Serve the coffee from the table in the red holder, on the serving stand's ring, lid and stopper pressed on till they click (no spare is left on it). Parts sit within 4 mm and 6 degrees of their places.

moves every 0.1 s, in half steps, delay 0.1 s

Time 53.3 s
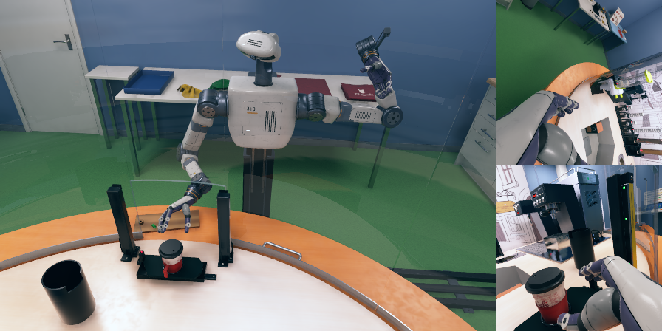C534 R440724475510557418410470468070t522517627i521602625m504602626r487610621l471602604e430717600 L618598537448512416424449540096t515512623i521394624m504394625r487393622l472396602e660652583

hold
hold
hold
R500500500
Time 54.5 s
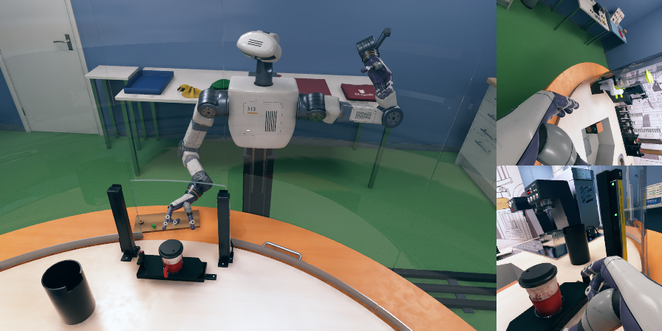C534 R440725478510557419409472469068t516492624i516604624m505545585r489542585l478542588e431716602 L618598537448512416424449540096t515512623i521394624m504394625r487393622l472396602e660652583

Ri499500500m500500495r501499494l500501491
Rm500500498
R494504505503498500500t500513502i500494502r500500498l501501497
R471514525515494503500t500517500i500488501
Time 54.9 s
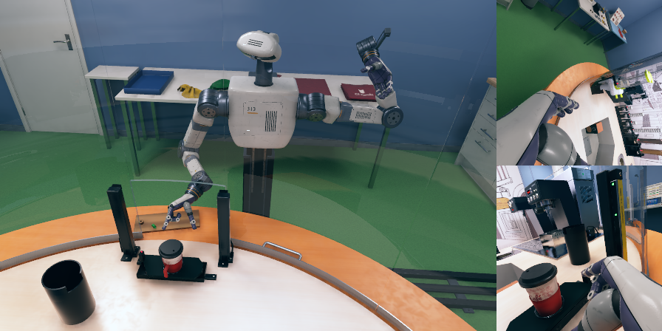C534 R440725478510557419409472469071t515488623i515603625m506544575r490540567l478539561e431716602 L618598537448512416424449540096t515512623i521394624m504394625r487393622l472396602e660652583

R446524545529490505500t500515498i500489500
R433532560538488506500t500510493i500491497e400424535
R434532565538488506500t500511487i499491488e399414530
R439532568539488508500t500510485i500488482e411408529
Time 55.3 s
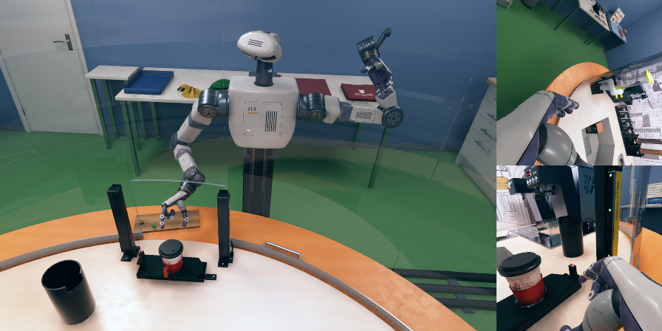C534 R432730486513570430412476459045t516506621i515590625m506544575r490540566l479539559e418707607 L618598537448512416424449540096t515512623i521394624m504394625r487393622l472396602e660652583

R442532568539488508500t501511489i501490486e420404524
R444530562537488509500t501511494i502491493e426402512
R444530552536488507500t501508498i502490498
R440528534538488506500t501503500i501495500
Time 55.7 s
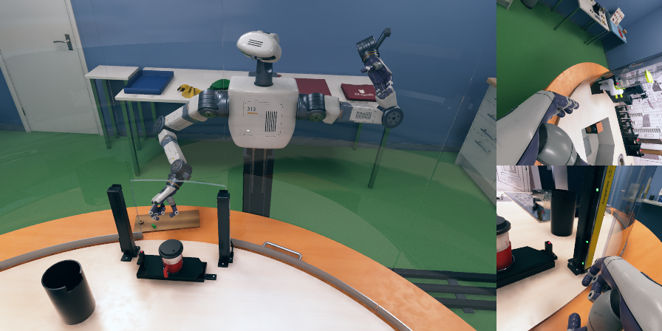C534 R420737500514587452417484447024t516520607i516576608m506544575r490540566l479539559e401687612 L618598537448512416424449540096t515512623i521394624m504394625r487393622l472396602e660652583

R439530520538486506500i500495500
R445542508535486506500t500499500i500497500e446434444
R453550501529488505500t500501500
R472534499518494504500t500504500
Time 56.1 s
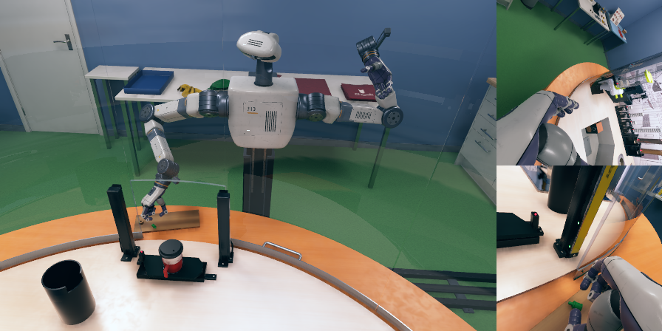C534 R408744506514596476423495436017t517523607i517568608m506544575r490540566l479539559e389672606 L618598537448512416424449540096t515512623i521394624m504394625r487393622l472396602e660652583

R490512500t500501500i500499500
Rt500503499i501496499m500500498r500500498l500500499
R501500502500500500500t500500499i500499499m500500499r500501500l500499500
R500500500i500501500m500500501
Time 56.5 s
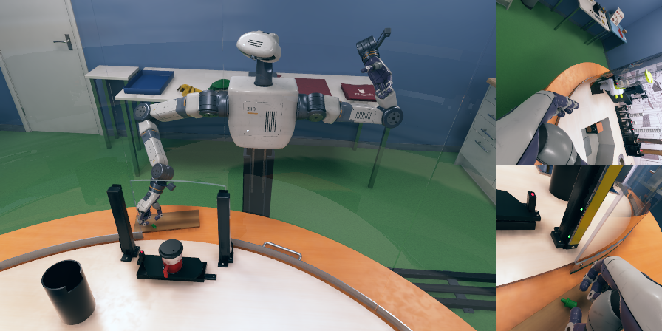C534 R404749506513598484425499434014t517526606i518566608m506544574r490540566l479539559e386669601 L618598537448512416424449540096t515512623i521394624m504394625r487393622l472396602e660652583

R502512499t500501501m500500501r500500501l500500501
R502528499499498498500t500501501
R504536499t500501500
R503532500
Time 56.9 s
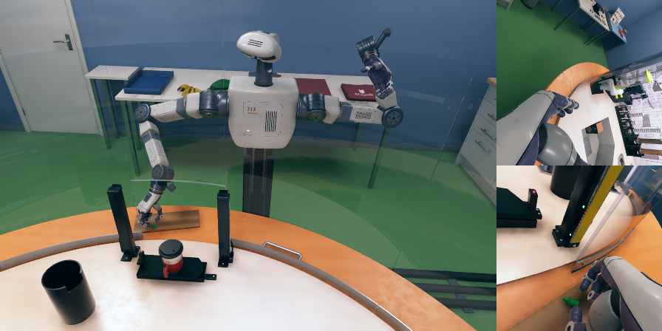C534 R405751506514598484425500434013t517527607i518567607m506544574r490540566l479539560e387671601 L618598537448512416424449540096t515512623i521394624m504394625r487393622l472396602e660652583

R502520499e502510493
Re498500494
hold
hold
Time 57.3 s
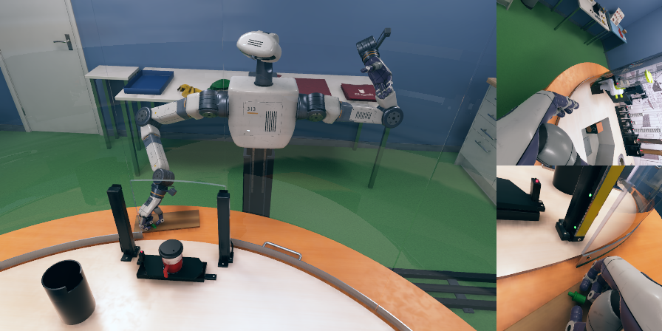C534 R405756506514598484426500433013t517527606i518567607m506544574r490540566l479539560e388673600 L618598537448512416424449540096t515512623i521394624m504394625r487393622l472396602e660652583

hold
Rt500505500i500495500
hold
hold
Ri500495500
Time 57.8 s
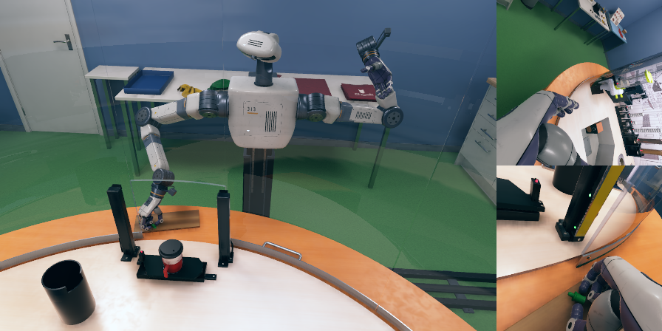C534 R405756506514598484426500433007t517531606i518563608m506543574r490540566l479539560e388673600 L618598537448512416424449540096t515512623i521394624m504394625r487393622l472396602e660652583

hold
Rt500501500i500495500
Rt501503500i501495500
Ri500497500
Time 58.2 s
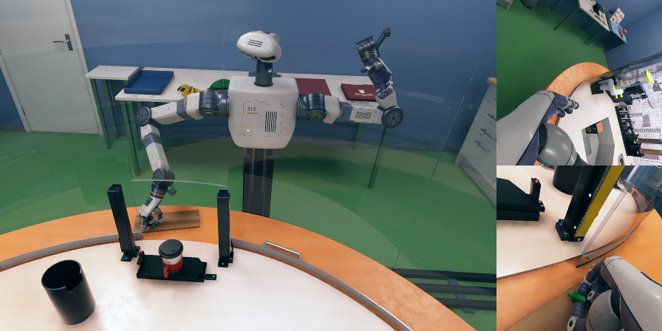C534 R405756506514598484426500433003t517533606i518559608m506543574r490540566l479539560e388673600 L618598537448512416424449540096t515512623i521394624m504394625r487393622l472396602e660652583

Rt500500499i500499499
Rt500502498i501496497m500500497r500500497l500500498
Rt500505497i501494496l501500497
Ri501495497m500500497r500500497
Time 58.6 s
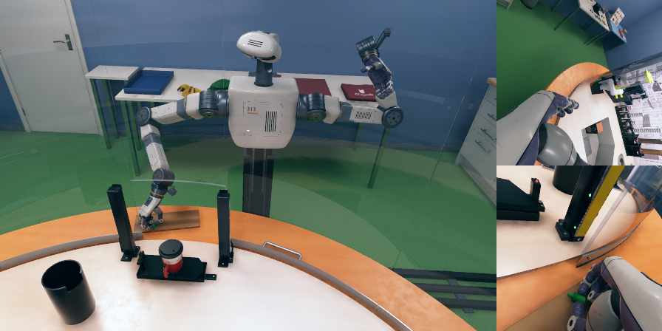C534 R405756506514598484426500433002t517533606i519557607m506544573r490540565l478539559e388673600 L618598537448512416424449540096t515512623i521394624m504394625r487393622l472396602e660652583

Rt501506498i501494498m500500497r500500497l501501497
Rm500500497r500500497
Rm500500497r500500497l500500498
Ri501494497m500500497r500500497l500500498
hold
